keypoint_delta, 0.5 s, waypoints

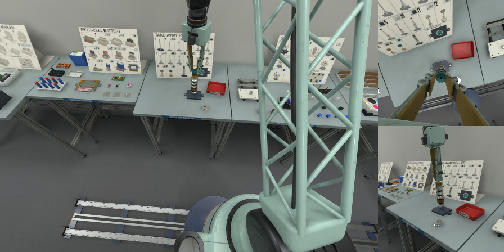R 36 563 756, 0 100 0, 89 0 -46, 34. Camera 788, 0 85 53, 100 0 0

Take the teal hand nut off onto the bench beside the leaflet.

R500498500505500474496500526
